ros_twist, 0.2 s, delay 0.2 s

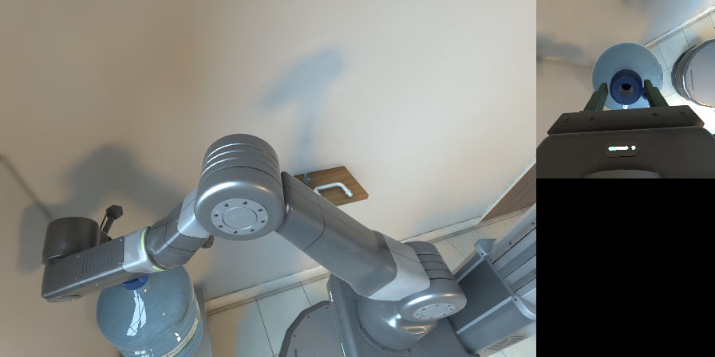R 704 -135 832, -4 -34 -94, -99 13 0, 65. Base. Camera 401 235 1465, -8 -74 -67, -100 5 6

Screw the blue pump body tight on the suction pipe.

twist: {linear: {x: -0.003, y: -0.002, z: -0.004}, angular: {x: 0.57, y: -0.05, z: 0.00}}
gripper: {position: 0.065}
cmd_vel: {linear: {x: 0.000, y: 0.000}, angular: {z: 0.00}}
